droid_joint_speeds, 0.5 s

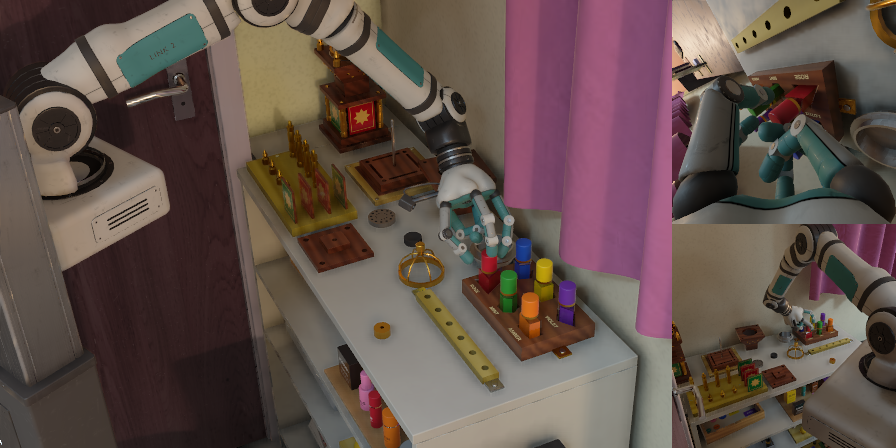R joints 24 64 76 125 -60 -156, 548 -407 85, -34 -62 -71, 94 -26 -22, 34, tips 0 -31 145, -22 7 87, -9 -14 111, -13 23 148, -39 -13 146. Torso joints 766. Base. Camera -594 -1286 1115, 57 61 -55, 69 -72 -8

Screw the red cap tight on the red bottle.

[0.00, 0.00, 0.00, 0.00, 0.00, -0.01, 0.79, 0.000, 0.017, 0.006, 0.000, 0.000, 0.000, 0.000, 0.000, 0.000, -0.005, -0.010, -0.003, 0.000, 0.000, 0.000, 0.000, 0.000, 0.000, 0.000]
